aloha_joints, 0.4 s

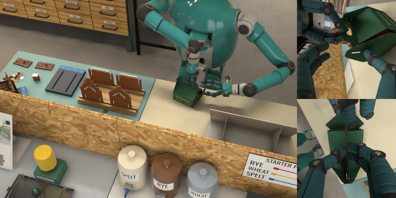R joints 126 31 -97 100 -71 64 -82, 393 76 991, 8 8 -99, 99 -14 7, 0, tips 0 -8 145, 12 9 146, -12 9 147. L joints 17 60 -12 115 130 -47 -61, 406 146 981, 22 -96 -16, -20 11 -97, 69, tips 0 44 145, 12 -43 146, -12 -42 146. Torso joints 467. Base. Camera 1727 476 2454, -58 -30 -76, -42 91 -3
[0.305, 1.043, -0.211, 2.012, 2.274, -0.819, -1.073, 0.55, 0.000, 0.044, 0.145, 0.012, -0.043, 0.146, -0.012, -0.042, 0.146, 2.202, 0.538, -1.687, 1.753, -1.239, 1.110, -1.433, 0.00, 0.000, -0.008, 0.145, 0.012, 0.009, 0.146, -0.012, 0.009, 0.147, 0.467, 0.000, 0.000, 0.000]

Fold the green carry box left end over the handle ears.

[0.304, 1.026, -0.213, 2.019, 2.273, -0.810, -1.076, 0.55, 0.000, 0.043, 0.146, 0.012, -0.043, 0.146, -0.012, -0.042, 0.146, 2.201, 0.535, -1.688, 1.751, -1.242, 1.107, -1.432, 0.00, 0.000, 0.000, 0.142, 0.012, 0.004, 0.144, -0.012, 0.002, 0.144, 0.467, 0.000, 0.000, 0.000]
